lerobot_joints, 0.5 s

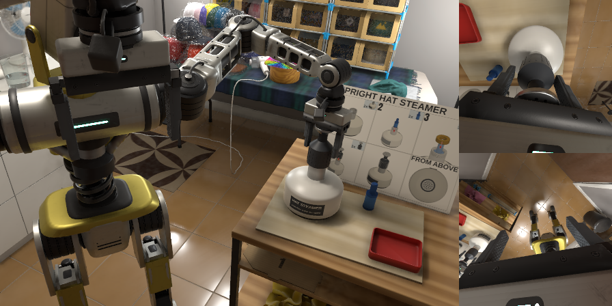R joints 143 -3 -110 53 144 -107 54, 403 24 494, 0 0 -100, 0 -100 0, 110. L joints 69 133 -77 112 102 -82 -87, 136 569 202, 0 0 -100, -92 -39 0, 73. Torso joints 479. Base. Camera 824 -39 735, -76 37 -54, 42 91 3
{"right_j1.pos": 142.6, "right_j2.pos": -2.6, "right_j3.pos": -109.7, "right_j4.pos": 53.0, "right_j5.pos": 144.2, "right_j6.pos": -106.7, "right_j7.pos": 54.4, "right_grip.pos": 100, "left_j1.pos": 68.8, "left_j2.pos": 133.4, "left_j3.pos": -77.0, "left_j4.pos": 112.4, "left_j5.pos": 102.4, "left_j6.pos": -82.1, "left_j7.pos": -87.0, "left_grip.pos": 67, "t1.pos": 479.0, "forward.pos": 0.0, "left.pos": 0.0, "turn_left.pos": 0.0}

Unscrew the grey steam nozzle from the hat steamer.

{"right_j1.pos": 142.6, "right_j2.pos": -2.7, "right_j3.pos": -109.7, "right_j4.pos": 52.9, "right_j5.pos": 144.2, "right_j6.pos": -106.7, "right_j7.pos": 54.3, "right_grip.pos": 100, "left_j1.pos": 68.6, "left_j2.pos": 133.2, "left_j3.pos": -76.9, "left_j4.pos": 112.1, "left_j5.pos": 102.5, "left_j6.pos": -82.1, "left_j7.pos": -86.4, "left_grip.pos": 46, "t1.pos": 478.9, "forward.pos": -0.3, "left.pos": 0.0, "turn_left.pos": 0.0}
